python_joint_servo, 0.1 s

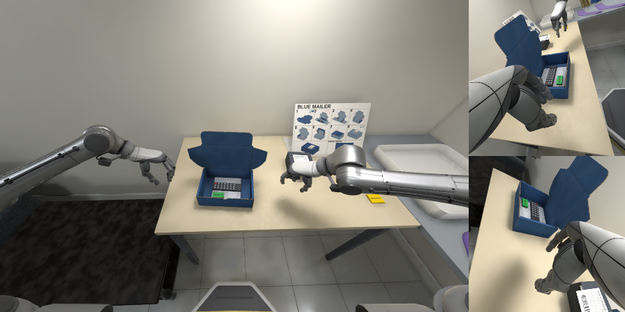R joints 46 80 -71 133 60 -34 13, 502 -239 124, 1 2 -100, 53 85 2, 41, tips 12 11 134, 17 90 136, 7 47 80, -11 44 71. L joints 28 72 -27 122 101 -65 -14, 495 274 179, -23 -12 -96, -46 89 0, 29, tips 15 -28 134, 25 -73 135, 7 -73 135, -11 -74 132. Torso joints 766. Base. Head 0 45. Camera 136 0 667, 71 0 -71, 0 -100 0
right.servo_j([0.810, 1.401, -1.242, 2.314, 1.053, -0.593, 0.233])
right.gripper.move(0.041)
right.move_thumb(0.012, 0.011, 0.134)
right.move_index(0.017, 0.090, 0.136)
right.move_middle(0.007, 0.047, 0.080)
right.move_ring(-0.011, 0.044, 0.071)
left.servo_j([0.480, 1.251, -0.471, 2.136, 1.763, -1.140, -0.241])
left.gripper.move(0.029)
left.move_thumb(0.015, -0.028, 0.134)
left.move_index(0.025, -0.073, 0.135)
left.move_middle(0.007, -0.073, 0.135)
left.move_ring(-0.011, -0.074, 0.132)
torso.move(0.766)
base.move(0.000, 0.000, 0.000)
head.move(0.000, 0.785)

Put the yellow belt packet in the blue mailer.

right.servo_j([0.730, 1.500, -1.218, 2.287, 1.035, -0.510, 0.263])
right.move_index(0.017, 0.091, 0.136)
right.move_middle(0.006, 0.048, 0.079)
left.servo_j([0.481, 1.251, -0.472, 2.136, 1.762, -1.141, -0.240])
left.move_index(0.025, -0.072, 0.135)
